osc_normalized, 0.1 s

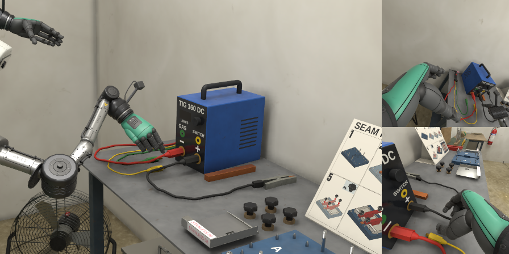R 678 -231 94, 55 8 -83, 17 -98 3, 18, tips 16 22 124, 16 67 125, 6 43 74, -10 41 66, -22 39 59. L 411 186 380, 49 -72 -49, -83 -56 -2, 96, tips 15 12 123, 21 -106 124, 4 -106 125, -13 -107 122, -28 -104 102. Base. Camera 142 -1715 663, 38 88 -30, 92 -39 4

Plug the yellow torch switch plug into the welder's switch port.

[-0.028, 0.005, -0.021, 0.000, 0.000, 0.000, 0.61, 0.000, 0.000, 0.000, 0.000, 0.000, 0.000, 0.000, 0.000, 0.000, 0.000, 0.000, 0.000, -0.001, 0.000, 0.008, 0.000, 0.000, 0.000, 0.000, 0.000, 0.000, -1.00, 0.000, 0.000, 0.000, 0.000, 0.000, 0.000, 0.000, 0.000, 0.000, 0.000, 0.000, 0.000, 0.000, 0.000, 0.000, 0.000, 0.000, 0.000]
